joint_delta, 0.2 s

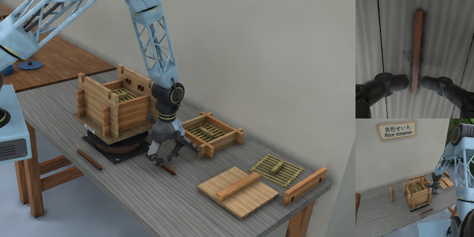R joints 14 43 13 118 -25 19 4, 628 -30 34, 3 1 -100, 97 26 3, 17, tips 0 -21 158, 30 125 157, 0 19 160, -30 125 157. Torso joints 473. Base. Camera 79 -1117 847, 42 78 -46, 89 -44 6

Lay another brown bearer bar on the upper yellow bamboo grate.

R486519483496496476510501t500500500i500500500m500499500r500500500 B500500500
